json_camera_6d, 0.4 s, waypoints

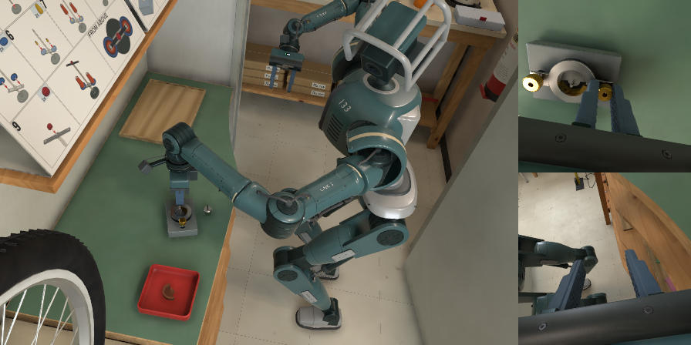R 71 -288 1566, -22 96 -16, -98 -22 4, 50. L -210 64 1243, -11 69 71, -13 -72 68, 16. Base. Camera 1009, 11 -69 -72
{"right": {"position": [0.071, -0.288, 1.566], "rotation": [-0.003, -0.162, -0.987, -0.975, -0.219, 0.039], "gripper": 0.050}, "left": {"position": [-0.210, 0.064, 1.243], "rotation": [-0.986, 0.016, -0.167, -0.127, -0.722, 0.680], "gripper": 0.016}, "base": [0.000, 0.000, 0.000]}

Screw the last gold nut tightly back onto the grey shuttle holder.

{"right": {"position": [0.071, -0.287, 1.567], "rotation": [-0.002, -0.162, -0.987, -0.976, -0.216, 0.038], "gripper": 0.050}, "left": {"position": [-0.211, 0.063, 1.243], "rotation": [-0.731, -0.543, 0.413, 0.674, -0.479, 0.563], "gripper": 0.000}, "base": [0.000, 0.000, 0.000]}
